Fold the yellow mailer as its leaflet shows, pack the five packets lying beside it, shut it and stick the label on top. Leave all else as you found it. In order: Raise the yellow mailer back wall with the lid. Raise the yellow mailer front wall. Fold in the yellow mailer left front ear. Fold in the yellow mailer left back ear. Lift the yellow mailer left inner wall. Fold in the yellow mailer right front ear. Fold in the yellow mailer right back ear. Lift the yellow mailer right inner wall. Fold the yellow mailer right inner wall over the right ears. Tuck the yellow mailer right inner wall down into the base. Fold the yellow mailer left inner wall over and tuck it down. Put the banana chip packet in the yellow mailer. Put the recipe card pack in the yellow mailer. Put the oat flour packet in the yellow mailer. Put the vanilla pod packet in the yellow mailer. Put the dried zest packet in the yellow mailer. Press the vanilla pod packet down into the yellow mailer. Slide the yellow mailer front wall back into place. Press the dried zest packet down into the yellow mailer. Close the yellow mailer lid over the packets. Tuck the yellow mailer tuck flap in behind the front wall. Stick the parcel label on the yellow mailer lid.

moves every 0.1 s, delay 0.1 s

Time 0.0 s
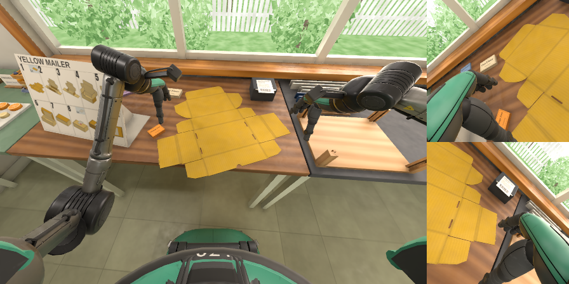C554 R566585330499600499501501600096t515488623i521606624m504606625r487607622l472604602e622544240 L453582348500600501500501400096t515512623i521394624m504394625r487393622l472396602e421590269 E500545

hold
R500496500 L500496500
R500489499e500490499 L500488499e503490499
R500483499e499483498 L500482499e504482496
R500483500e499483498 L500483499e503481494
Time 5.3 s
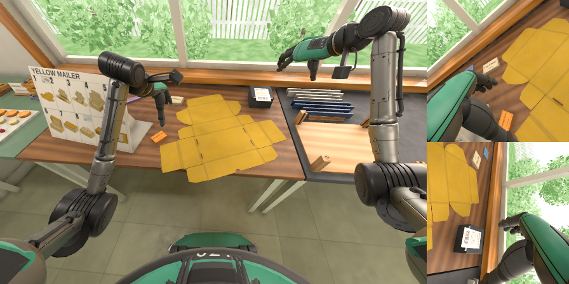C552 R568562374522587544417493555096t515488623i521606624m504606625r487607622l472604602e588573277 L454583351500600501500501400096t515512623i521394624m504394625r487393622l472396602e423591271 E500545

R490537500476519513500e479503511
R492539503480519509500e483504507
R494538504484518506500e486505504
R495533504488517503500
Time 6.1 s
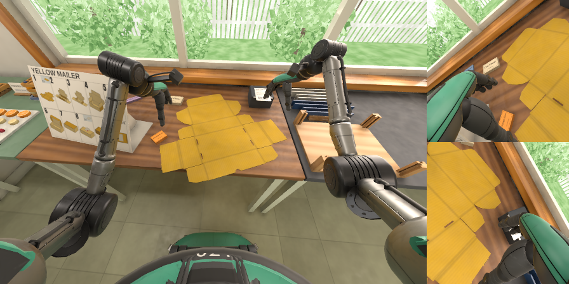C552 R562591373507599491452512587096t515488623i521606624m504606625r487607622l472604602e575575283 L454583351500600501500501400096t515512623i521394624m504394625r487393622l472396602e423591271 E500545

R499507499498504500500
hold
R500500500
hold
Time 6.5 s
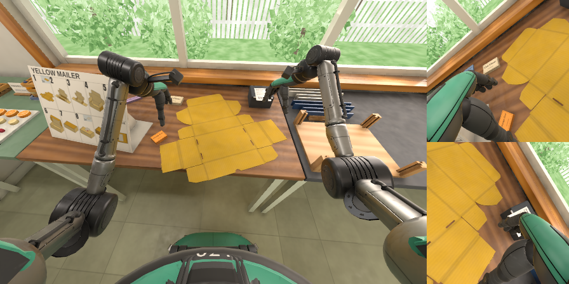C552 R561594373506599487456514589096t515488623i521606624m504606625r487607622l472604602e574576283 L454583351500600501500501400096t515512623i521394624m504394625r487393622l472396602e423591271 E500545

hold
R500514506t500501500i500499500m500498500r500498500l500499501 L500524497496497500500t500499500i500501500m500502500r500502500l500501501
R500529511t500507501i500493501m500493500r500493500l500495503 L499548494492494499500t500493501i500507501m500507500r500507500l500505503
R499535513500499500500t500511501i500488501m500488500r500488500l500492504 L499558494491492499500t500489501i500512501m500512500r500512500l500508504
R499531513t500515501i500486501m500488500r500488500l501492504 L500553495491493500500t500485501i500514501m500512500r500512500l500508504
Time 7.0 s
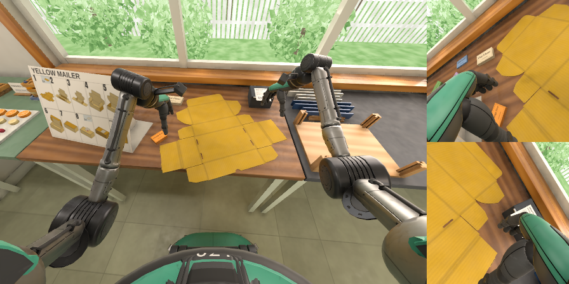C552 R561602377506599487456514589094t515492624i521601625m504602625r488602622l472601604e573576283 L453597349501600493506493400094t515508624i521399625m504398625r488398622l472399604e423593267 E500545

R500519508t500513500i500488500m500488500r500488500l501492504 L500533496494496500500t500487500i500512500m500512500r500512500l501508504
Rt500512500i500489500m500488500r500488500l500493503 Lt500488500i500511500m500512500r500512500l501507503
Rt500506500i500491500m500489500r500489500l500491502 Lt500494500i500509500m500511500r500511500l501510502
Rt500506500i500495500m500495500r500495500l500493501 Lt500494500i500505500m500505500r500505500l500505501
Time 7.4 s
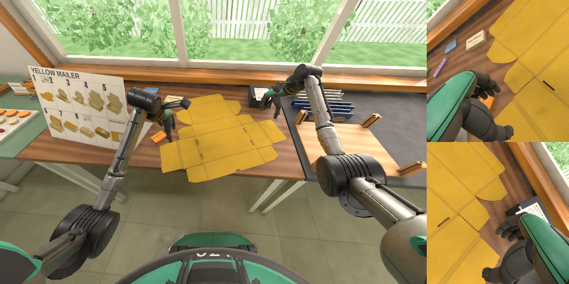C552 R561608379506599487455514588062t515508624i521585625m504586625r488586622l472591609e571576284 L453608347502599486511486402062t515492624i521415625m504414625r488414622l473410609e424596262 E500545

Rt500501500i500500499m500501500r500497500l500494500 Lt500499500i500500499m500499500r500503500l500505500
Rt500513499i500495499m500498499l500497500 L500500500t500487499i500505499m500502499l499503500
R500510501t500501500i500499500m500499500 L500510501t500499500i500501500m500501500
R499527503t501515498i500491499m500494499 L500527502t501485498i500509499m500506499r500501500l500501500
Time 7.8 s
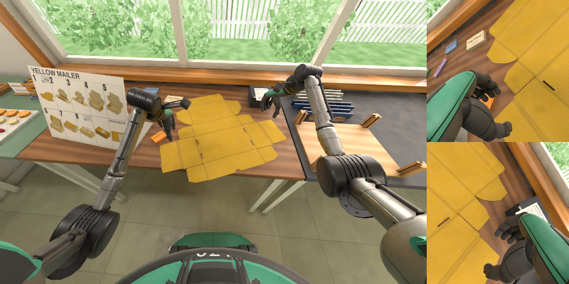C552 R561609380506599488455514588050t515516624i521580625m504582625r488581622l472583609e571576284 L453608347502599486511486402050t515484624i521420625m504418625r488418622l472417609e424596262 E500545

R499536503t500496500i500501500m500499500 L500536503t500504500i500499500m500501500
R499533502 L500533502
R499525501i500505501m500501501 L500526501i500495501m500499501
R500518500 L500519500501499500500
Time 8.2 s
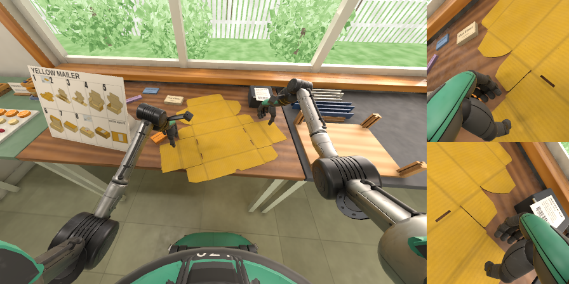C552 R561623381506599487456514588049t515515624i521579625m504580625r488581622l473583609e569577283 L453622348501599486511486402049t515485624i521421625m504420625r488419622l473417609e424598258 E500545

R500512500 L500512499
hold
hold
Rm500501500 Li500501500
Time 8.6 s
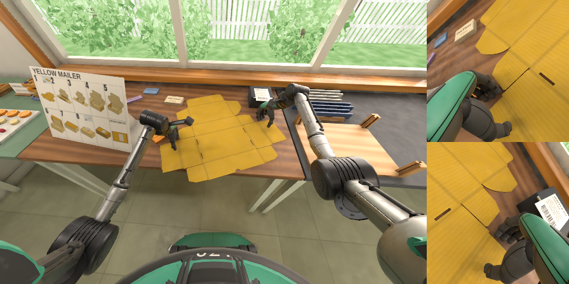C552 R561625382506599489456512589050t515514624i521579625m504579625r488581622l473583609e569578284 L453626349502599488511488401052t515486624i521419625m504420625r488419622l473417609e425599257 E500545

Rm500502500
R502506497i500503500 L501503499m500499500
R504504495i500504501 L504502496
R505503489498501499500 L505502495498501500500
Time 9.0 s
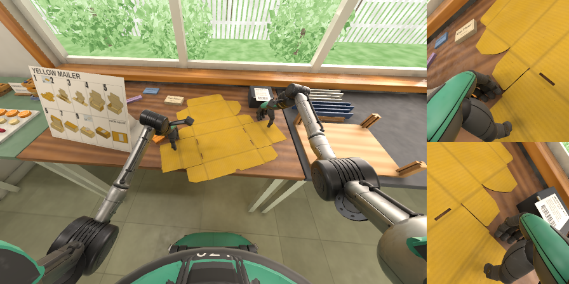C552 R561625381505599489455512589052t515513624i521580625m504581625r488581622l473583609e569578283 L453626349502599488512488401052t515487624i521419625m504420625r488419622l473417609e425599256 E500545

R505503483498503499500 L504502495498503500500
R505504478498504499500 L503502495499505500500
R505504476498505499500i500496500m500499500 L503502495499505500500
R505504476498505499500i501495500 L502502495499505500500
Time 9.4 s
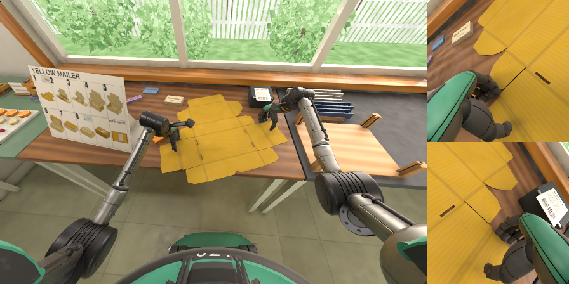C552 R563625374505599489460512591055t515513624i521585626m504581625r488581622l473583609e572584277 L455626347501599488507488401053t515487624i521419625m504419625r488419622l473417609e424600255 E500545

R504504477498504500500i501494500 L502502496498505500500i501502501
R504504477498504500500i501494500 L502502496498505500500
R504504477498505499500i500494499 L502502495499505500500
R504504477498505499500 L503503495499505500500i501503500
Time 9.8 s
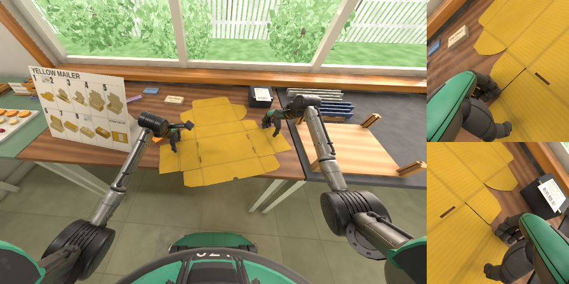C552 R564625365504599489466512593053t515513624i522582626m504580625r488581622l473583609e575590268 L455625346500599487500487401053t515487624i521419626m504419625r488419622l473417609e423600254 E500545

R504503477498504499500i500495500 L503503495498505500500
R504503477498504500500e501509481 L502503495498505500500
R504503477498505500500 L502503495499506500500
R503503477498505500500 L502503495499506500500
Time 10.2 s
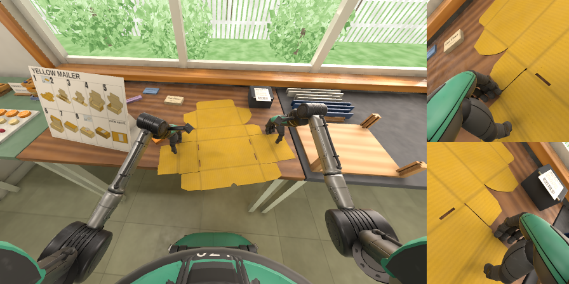C552 R565625356503599489472512595051t515513624i521578625m504580625r488581622l473583609e576595259 L456626344499599487493487401052t515487624i521420626m504419625r488419622l473417609e421600253 E500545

R503503477498505499500i500499500 L502503495498505500500
R504503477498504499500 L502503495498505500500
R504503477498504500500i500500501 L502503495499505500500
R504503477498505500500 L502503495499505500500
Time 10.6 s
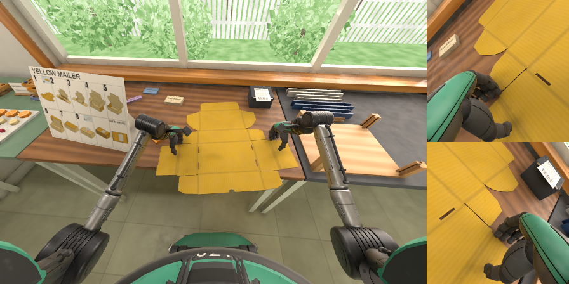C552 R567625346503599488479512597051t515513624i521578625m504580625r488581622l473583609e577598250 L457626343498599488486488402052t515487624i521420626m504419625r488419622l473417609e420599252 E500545

R504503477498505499500i499500500 L503503495498505501500i500502499
R504504476498505499500 L502503495498505501500
R504504477498505500500 L502503495498505500500
R504503477498504500500 L502502495499505500500
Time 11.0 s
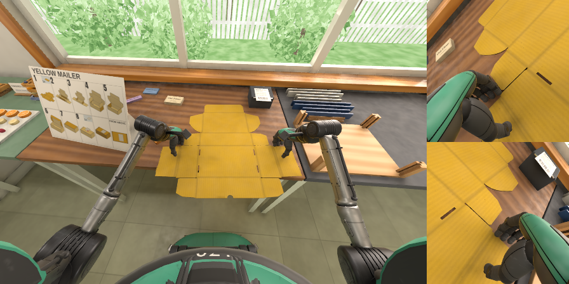C552 R568625337502599488487512598052t515513624i521581625m504580625r488581622l473583609e578600241 L457626341497599488479487403051t515487624i521421625m504419625r488419622l473417609e419599251 E500545

R504503477498504500500 L502502495499505500500i500500501
R503497481498504500500 L501495496499504500500i500499501
R501485490i501498500 L501484497
R501474498i501499500 L500474500i500499500
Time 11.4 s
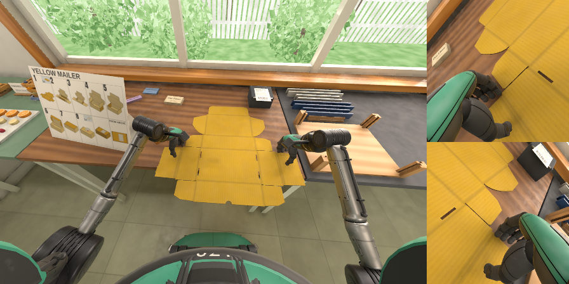C552 R569624329501599487492513599051t515513624i520580625m504580625r488581622l473583609e578601232 L458624339496599487473487405052t515487624i521421626m504419625r488419622l473417609e418599251 E500545

R500470501i500501500 L500471501
R500477500i500501500 L500477500
Ri500501500 L500489499
L500497500
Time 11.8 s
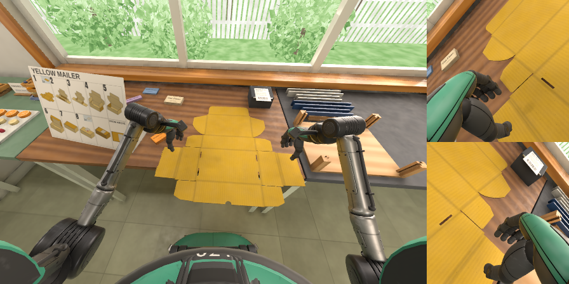C552 R569614328501599487492513599052t515513624i521580625m504580625r488581622l473583609e579600236 L458614339496599487473487405052t515487624i521420626m504419625r488419622l473417609e417598255 E500545

R500500500
hold
R500493492
R500482478
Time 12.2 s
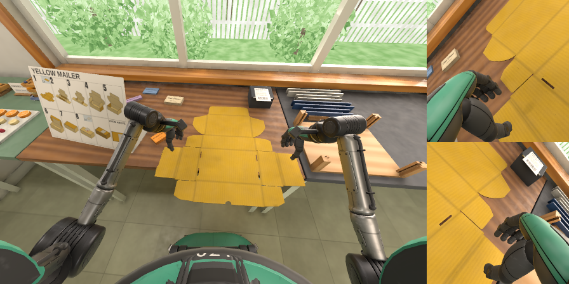C552 R569614329501599486492514599052t515513624i521580625m504580625r488581622l473583609e580599236 L458614339496599487473487405052t515487624i521420626m504419625r488419622l473417609e418598255 E500545

R500473469
R500471465e501501486
R500478473
R500490487
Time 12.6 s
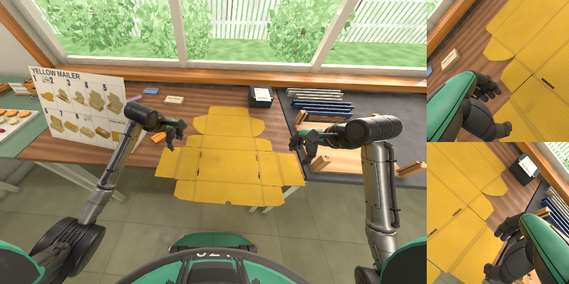C552 R569602315501599487492513599052t515513624i521580625m504580625r488581622l473583609e580599231 L458614339496599487473487405052t515487624i521420626m504419625r488419622l473417609e418597255 E500545

hold
hold
hold
B496499497
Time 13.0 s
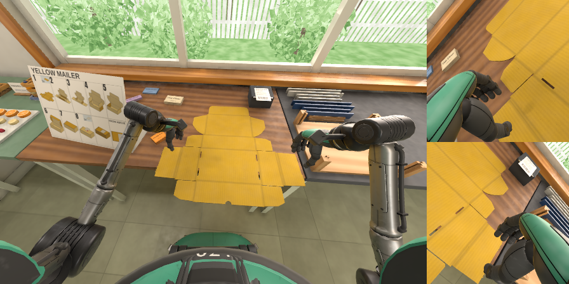C552 R569601313501599486492514599052t515513624i521580625m504580625r488581622l473583609e580599229 L458614339496599487473487405052t515487624i521420626m504419625r488419622l473417609e418597255 E500545

B484495488
R500499498 B471491479
B465489474
B468489476
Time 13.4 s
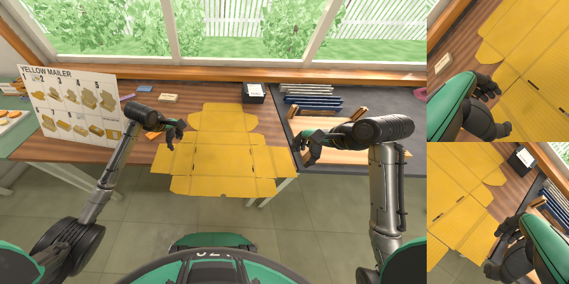C553 R569601313501599486492514599052t515513624i521580625m504580625r488581622l473583609e580599232 L458614339497599487473486405052t515487624i521420626m504419625r488419622l473417609e417597255 E500546

B479493485
hold
hold
hold
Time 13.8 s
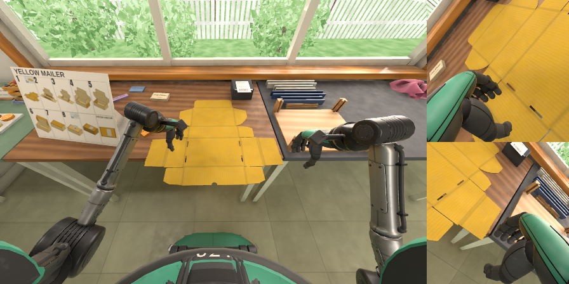C552 R569601314501599487492513599052t515513624i521580625m504580625r488581622l473583609e580600231 L458613340496599488473487404052t515487624i521420626m504419625r488419622l473417609e417598257 E500545

hold
L502497496
hold
hold
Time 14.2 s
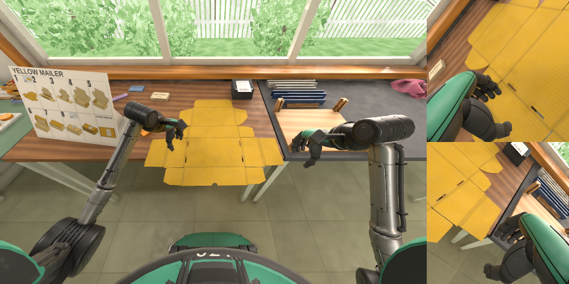C552 R569601314501599486492514599052t515513624i521580625m504580625r488581622l473583609e580600230 L458613339496599487473487405052t515487624i521420626m504419625r488419622l473417609e417598256 E500545

hold
hold
hold
Rt504502501i500504500m500501500
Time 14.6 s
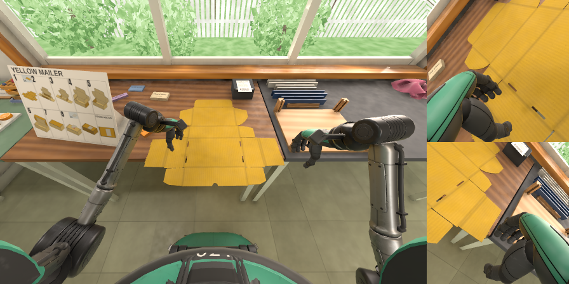C552 R569601313501599486492514599052t515513624i521580625m504580625r488581622l473583609e581599229 L458614339496599487473486405052t515487624i521420626m504419625r488419622l473417609e418598255 E500545

Rt528516499i501519498m500512502r500504500
Rt549539487i503541489m500538499r499515500l497507498
Rt549560469i504549480m500558487r497539494l493520493
Rt521568456i504539479m500556476r495553480l490529485
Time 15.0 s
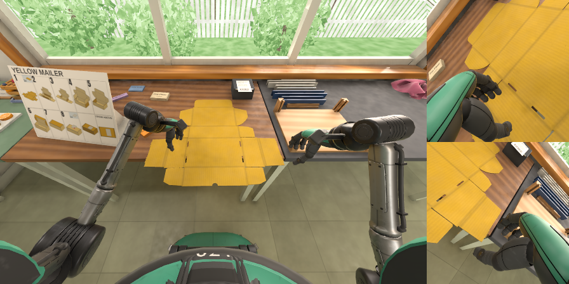C552 R569601313501599486492514599056t555537619i523610620m504606627r487591622l471587608e581599230 L458614339496599487473487405052t515487624i521420626m504419625r488419622l473417609e418598255 E500545

Rt493555462r496545477l491531478
Rt485531478i501508492l494520484
Rt492512491i501504495m500505495r499509492
Rt493504499i501504495r500502497l499503497
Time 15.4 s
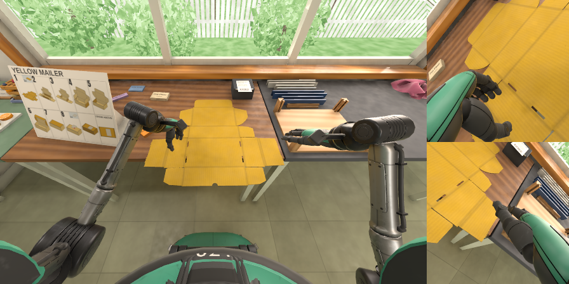C552 R569601313501599486492514599030t562599577i526639602m504651604r482643600l461620588e580599230 L458614339496599487473487405052t515487624i521420626m504419625r488419622l473417609e417598255 E500545

Rt495502500r500501498 Lt504498501i500496500
Rt496502500i500502498r500500499l500501498 Lt528484499i501481498m500488502r500496500l500499500
Rr500499500l500500499 Lt549461487i503459489m500463499r499485500l497493498
Rr500499500 Lt549441469i504452481m500442487r497460494l493480493
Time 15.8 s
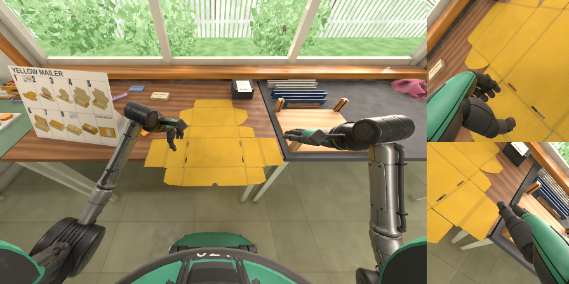C552 R569601313501599486492514599029t556604575i527643597m504653602r483642601l460623585e580599230 L458614339496599487473487405054t532479625i522408625m504412627r488417622l473416609e418598255 E500545

Rr500503496 Lt521432456i504459476m500444476r495446480l490472486
Rt501500500 Lt494445462i503477482r496455477l491473483
Lt484467476l494479482
Lt487487491i501496495m500495495r499492492
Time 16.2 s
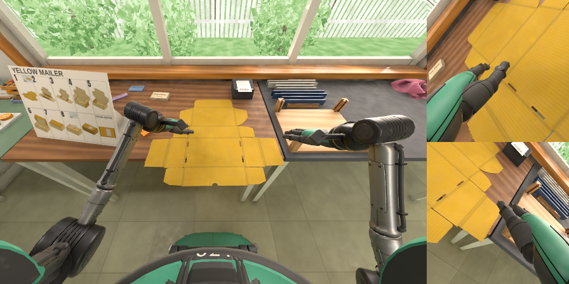C552 R569601313501599486492514599030t557603575i527644597m504653602r483641602l460623585e580599230 L458614339496599487473487405034t566404578i526360600m504350605r483359602l462385594e418598255 E500545

Lt493496499r500498497
R503505513501493501500t498501500 L505503486502507498500
R508515537503480502500 L515509461506519495500
R512522554504471503500 L521513444510527493500
